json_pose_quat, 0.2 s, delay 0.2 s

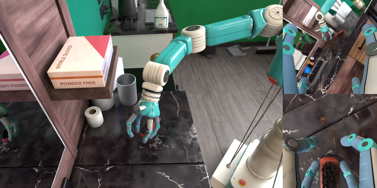R 677 -427 73, 55 13 -82, -40 -82 -40, 54, tips 0 -33 123, 33 0 123, 0 34 124, -35 0 124. L 383 79 231, 27 -96 -12, -96 -25 -13, 126, tips 0 73 123, 73 0 123, 0 -73 123, -73 0 123. Camera 940 -159 605, -53 -51 -68, -66 75 -5
{"right": {"position": [0.677, -0.427, 0.073], "rotation": [0.146, -0.919, 0.258, -0.259], "gripper": 0.054, "thumb": [0.000, -0.033, 0.123], "index": [0.033, 0.000, 0.123], "middle": [0.000, 0.034, 0.124], "ring": [-0.035, 0.000, 0.124]}, "left": {"position": [0.383, 0.079, 0.231], "rotation": [0.365, 0.566, -0.490, 0.553], "gripper": 0.126, "thumb": [0.000, 0.073, 0.123], "index": [0.073, 0.000, 0.123], "middle": [0.000, -0.073, 0.123], "ring": [-0.073, 0.000, 0.123]}}

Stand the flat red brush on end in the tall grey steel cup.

{"right": {"position": [0.638, -0.445, 0.130], "rotation": [0.128, -0.914, 0.293, -0.250], "gripper": 0.052, "thumb": [0.000, -0.033, 0.124], "index": [0.034, 0.000, 0.124], "middle": [0.000, 0.032, 0.123], "ring": [-0.032, 0.000, 0.123]}, "left": {"position": [0.382, 0.079, 0.231]}}
